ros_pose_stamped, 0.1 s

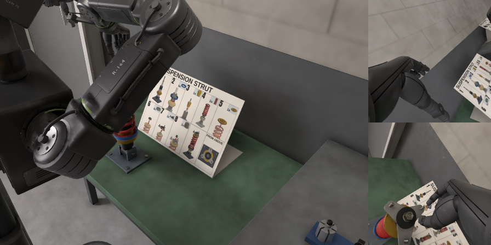R 362 135 436, 0 0 -100, 80 60 0, 15, tips 13 20 105, 13 59 106, 5 37 62, -9 34 55, -18 33 50. L 401 451 461, 41 -43 -81, -71 41 -57, 81, tips 13 10 103, 18 -89 104, 3 -90 105, -11 -90 102, -24 -88 86. Base. Camera -37 -694 835, 51 63 -59, 78 -63 0
right_pose: {position: {x: 0.3621, y: 0.1355, z: 0.4359}, orientation: {x: -0.447, y: -0.895, z: -0.001, w: 0.001}}
right_gripper: {position: 0.0150}
right_thumb: {thumb_x: 0.0127, thumb_y: 0.0201, thumb_z: 0.1048}
right_index: {index_x: 0.0126, index_y: 0.0588, index_z: 0.1059}
right_middle: {middle_x: 0.0051, middle_y: 0.0366, middle_z: 0.0625}
right_ring: {ring_x: -0.0085, ring_y: 0.0340, ring_z: 0.0553}
right_little: {little_x: -0.0179, little_y: 0.0325, little_z: 0.0497}
left_pose: {position: {x: 0.4009, y: 0.4506, z: 0.4614}, orientation: {x: -0.454, y: 0.835, z: -0.301, w: 0.079}}
left_gripper: {position: 0.0806}
left_thumb: {thumb_x: 0.0126, thumb_y: 0.0103, thumb_z: 0.1033}
left_index: {index_x: 0.0177, index_y: -0.0891, index_z: 0.1042}
left_middle: {middle_x: 0.0033, middle_y: -0.0895, middle_z: 0.1052}
left_ring: {ring_x: -0.0105, ring_y: -0.0901, ring_z: 0.1021}
left_little: {little_x: -0.0236, little_y: -0.0879, little_z: 0.0857}
base: {forward: 0.0000, left: 0.0000, turn_left: 0.000}

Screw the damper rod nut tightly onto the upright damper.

right_pose: {position: {x: 0.3796, y: 0.1106, z: 0.4534}, orientation: {x: -0.447, y: -0.894, z: 0.000, w: 0.000}}
right_thumb: {thumb_x: 0.0128, thumb_y: 0.0201, thumb_z: 0.1048}
right_index: {index_x: 0.0125, index_y: 0.0579, index_z: 0.1059}
right_middle: {middle_x: 0.0047, middle_y: 0.0367, middle_z: 0.0619}
right_little: {little_x: -0.0173, little_y: 0.0326, little_z: 0.0492}
left_pose: {position: {x: 0.4006, y: 0.4509, z: 0.4613}, orientation: {x: -0.454, y: 0.835, z: -0.301, w: 0.079}}
base: {forward: -0.0002, left: -0.0001, turn_left: 0.000}
